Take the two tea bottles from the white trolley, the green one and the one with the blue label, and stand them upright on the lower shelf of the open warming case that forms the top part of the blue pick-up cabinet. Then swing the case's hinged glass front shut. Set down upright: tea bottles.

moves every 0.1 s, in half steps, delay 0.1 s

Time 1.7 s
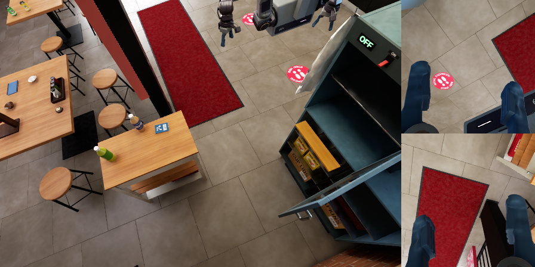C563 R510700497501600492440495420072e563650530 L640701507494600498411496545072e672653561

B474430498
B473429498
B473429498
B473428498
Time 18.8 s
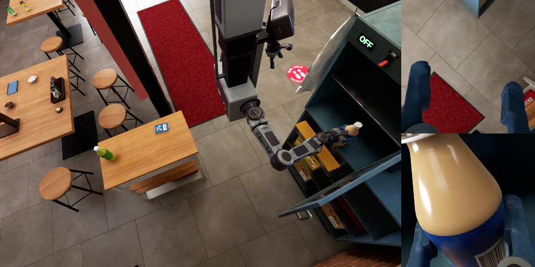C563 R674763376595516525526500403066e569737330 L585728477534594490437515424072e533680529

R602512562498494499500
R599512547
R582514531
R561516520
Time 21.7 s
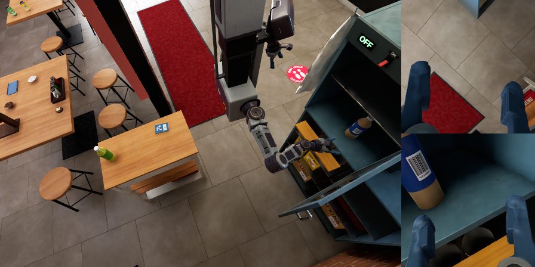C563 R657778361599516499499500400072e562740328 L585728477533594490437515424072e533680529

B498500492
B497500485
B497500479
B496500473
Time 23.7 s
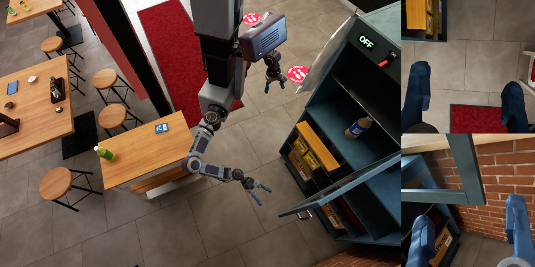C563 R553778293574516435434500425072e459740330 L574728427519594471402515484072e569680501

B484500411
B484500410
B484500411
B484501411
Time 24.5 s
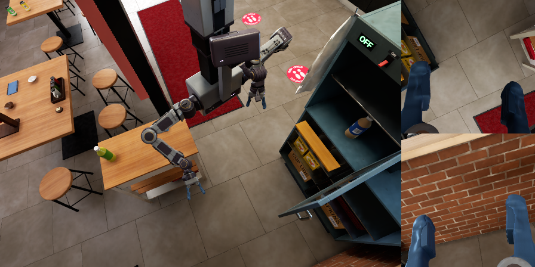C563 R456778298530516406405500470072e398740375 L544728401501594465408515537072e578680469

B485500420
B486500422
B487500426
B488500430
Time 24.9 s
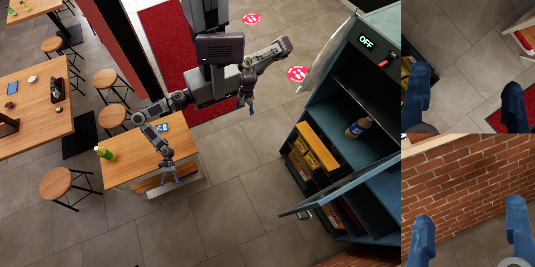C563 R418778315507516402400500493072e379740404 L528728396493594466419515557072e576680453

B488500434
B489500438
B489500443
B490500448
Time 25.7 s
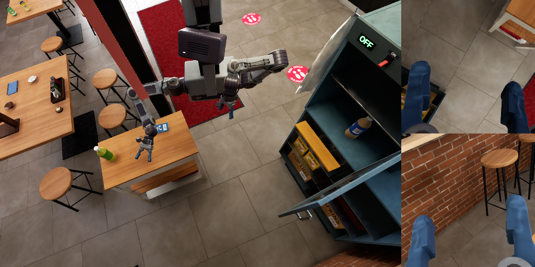C563 R375778353475516404403500525072e366740451 L505728395483594470442515580072e568680433

B495500475
B496500481
B498500487
hold
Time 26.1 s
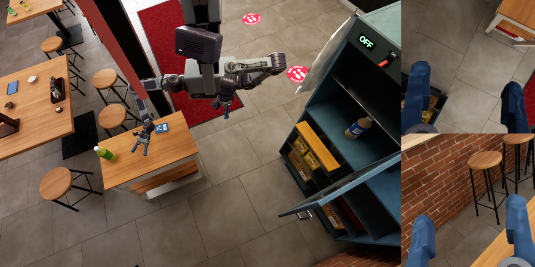C563 R367778363469516406405500531072e365740463 L500728396481594471447515584072e566680429

hold
hold
hold
R497500501
R482506507500506500500
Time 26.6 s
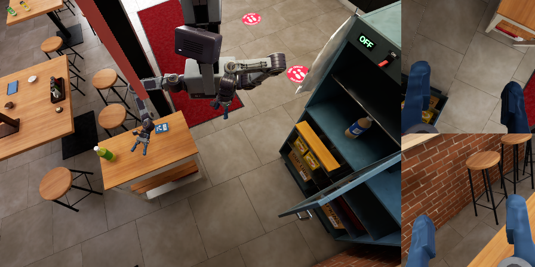C563 R367778363468516406405500532072e365740464 L499728395480594471448515584072e565680428

R461514514500514500500
R432526527500526500500
R406536536500534500500
R387544545500542500500
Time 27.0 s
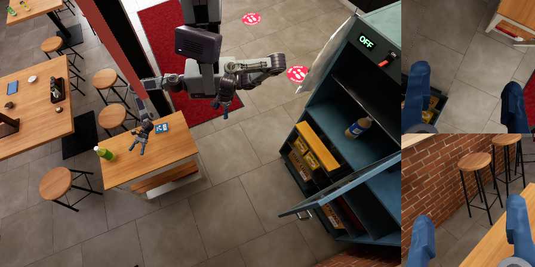C563 R362780365463516408407500537072e365740464 L499728395480594471448515584072e565680428

R376548549500546500500
R371550551500548500500
R368550554499550502500
R368550554499550502500
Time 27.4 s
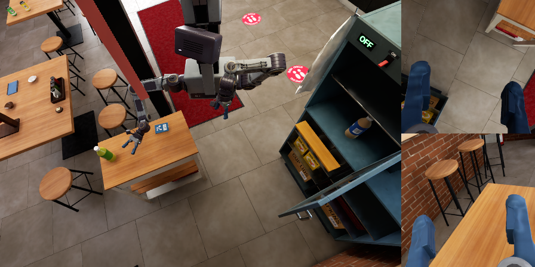C563 R341788373441516421420500560072e365741462 L499728395480594471448515584072e565680428

R370548555499550502500
R377544552500548500500
R391540546500544500500
R416532538502534501500
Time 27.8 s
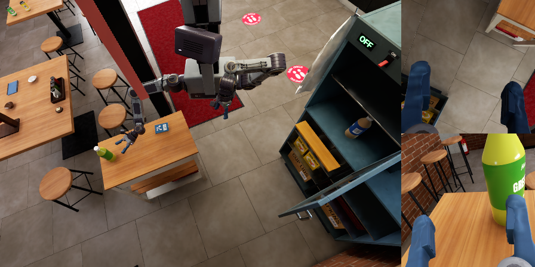C563 R322796381423515438437500578072e366742456 L499728395480594471448515584072e565680428

R441522527502524501500
R465512515
R483506508501508498500
hold
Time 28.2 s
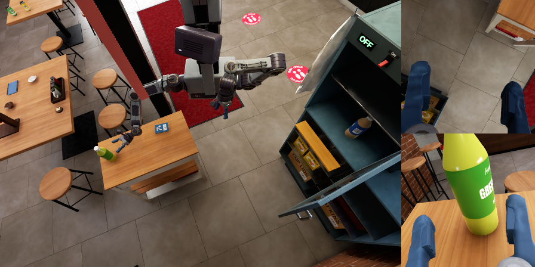C563 R312799385416515448447500585072e366742452 L499728395480594471448515584072e565680428

hold
hold
hold
R479502489
R460504476
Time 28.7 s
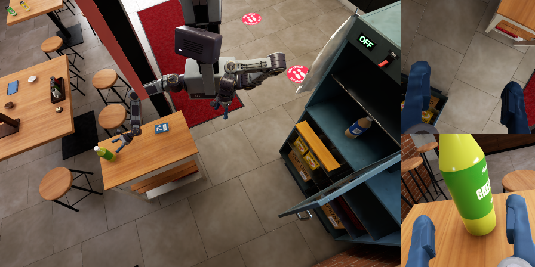C563 R312799385415516449449500586072e366742452 L499728395480594471448515584072e565680428

R440506463
R433506458
R431506457502500501500
R433504458
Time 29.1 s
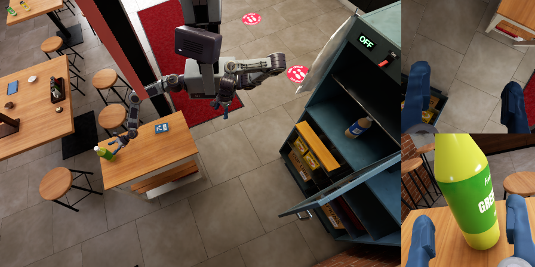C563 R304800381415515449448500586072e367744446 L499728395480594471448515584072e565680428

R440502463
R450502470
R467502481
R482502490
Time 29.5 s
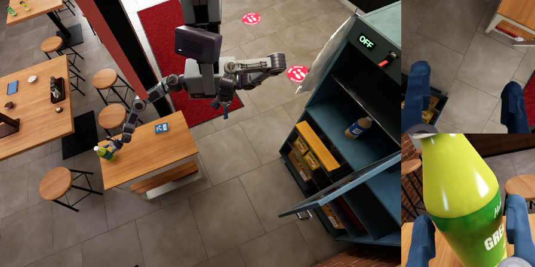C563 R295800375415515449448499586072e371750437 L499728395480594471448515584072e565680428

hold
R496500498500502500460
R499500497500500500460
R501500498500500500460
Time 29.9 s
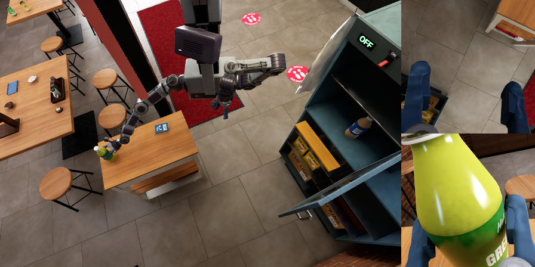C563 R292801373415516449448499586072e373753434 L499728395480594471448515584072e565680428

hold
R500500500500500500460
R500500500500500500490
R500496500500500500490
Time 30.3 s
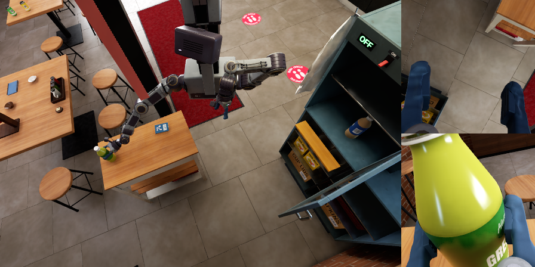C563 R292801373415516449449500586067e373753434 L499728395480594471448515584072e565680428

R503476499500500500490
R509452500
R524428491500498500500
R543416481498494499500
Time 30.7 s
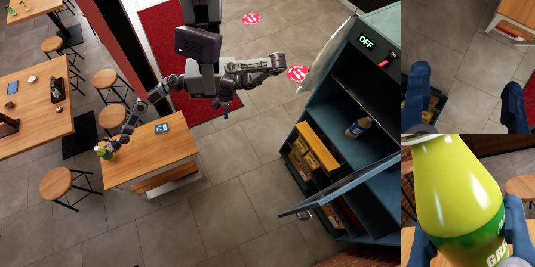C563 R293798373415516450449499586066e372750436 L500728395480594471448515584072e565680428

R573414466497488501500
R594418454497484501500
R610424443497480501500
R616428439497480501500
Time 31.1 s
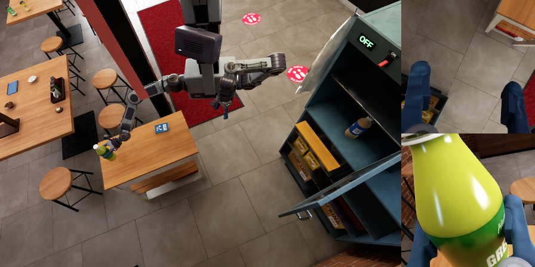C563 R302786370417516446445499584066e367740445 L499728395480594471448515584072e565680428

R619428436497478501500
R619428436497480501500
R619428436498478499500
R618430438500480500500
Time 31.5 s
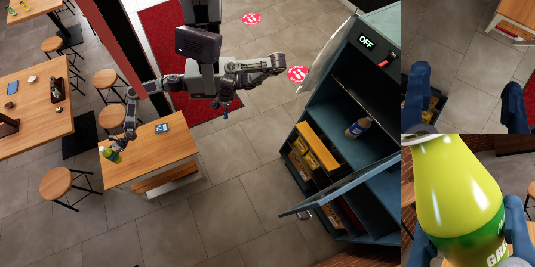C563 R320776360424516437437500577066e366737450 L499728395480594471448515584072e565680428

R610434441500480500500
R602440446499482502500
R579452458497486501500
R557466470497490501500
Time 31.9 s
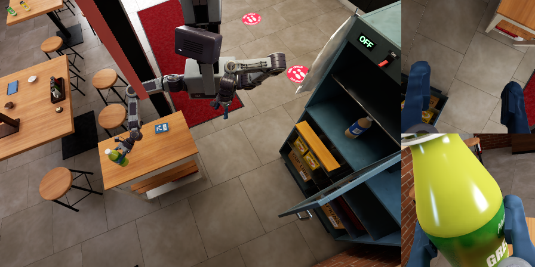C563 R336767353430516431430499571066e366735449 L499728395480594471448515584072e565680428

R532478481
hold
hold
hold
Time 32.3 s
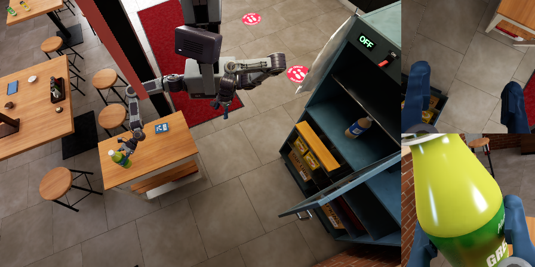C563 R344762348433515427426500567066e367734447 L499728395480594471448515584072e565680428

hold
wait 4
R499498497 B500500501
B500500505
B501500511
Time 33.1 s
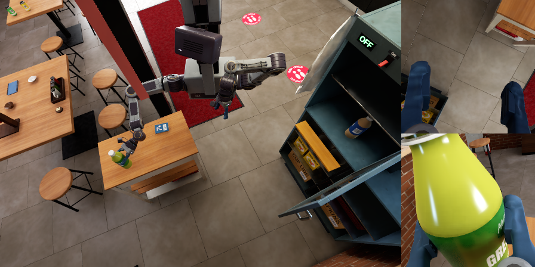C563 R345762347434515427426500567066e367734447 L500728395480594471448515584072e565680428

B501501518
B501501524
B501501530
B502501536
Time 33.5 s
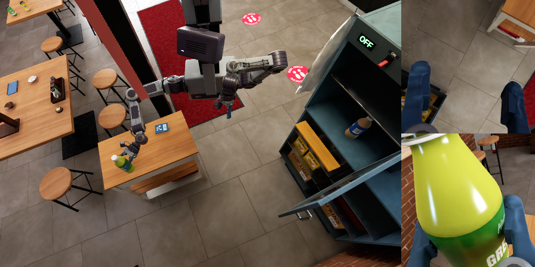C563 R352762339438515423422500563066e368734441 L504728396482594470443515581072e567680431

B503501542
B503502547
B502502552
B502502557
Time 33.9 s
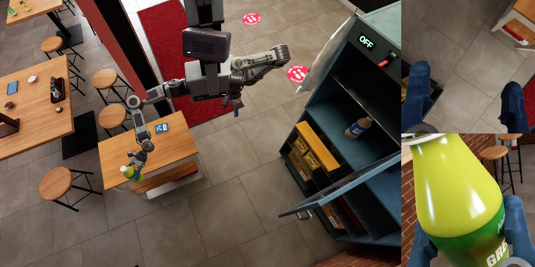C563 R370762322448515416415500553066e372734426 L513728397486594468433515573072e572680440

B503502562
B504502566
B504502570
B504503574
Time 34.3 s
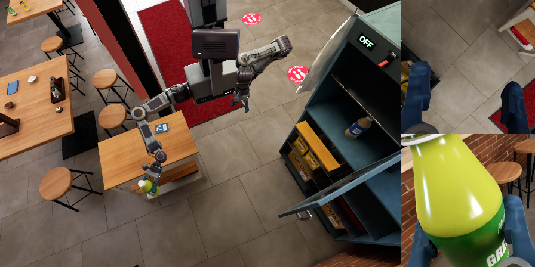C563 R395762304462515409408500539066e382734405 L525728401491594466423515562072e576680454

B504503577
B504503580
B504503583
B504503585
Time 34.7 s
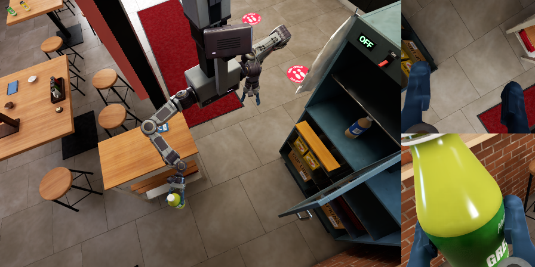C563 R440762284486515402401500514066e400734382 L541728411500594465410515540072e578680473

B504503586
B504503588
B504503589
B504503589
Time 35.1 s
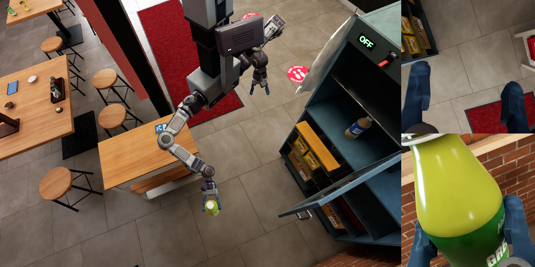C563 R489762277511515402401500489066e425734361 L555728425509594466402515516072e575680493

B505503589
B505503589
B504503588
B504504587
